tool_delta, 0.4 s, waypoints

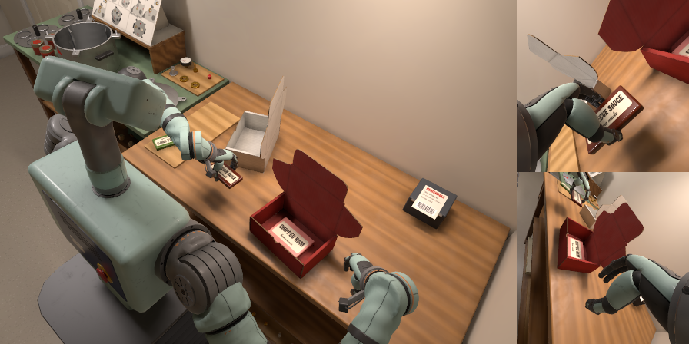R 246 813 397, 0 100 9, -5 -9 100, 43, tips 12 11 104, 18 67 106, 3 67 105. L -72 882 781, 1 100 1, -73 2 -69, 53, tips 13 -6 104, 18 -71 106, 3 -71 105. Base. Camera 1005, 3 75 67, 100 -4 0

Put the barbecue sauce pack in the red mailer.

R500500500500500500501t500500500m500500500 L643481505500501501485t501485499i500509500m500506499 B500500500
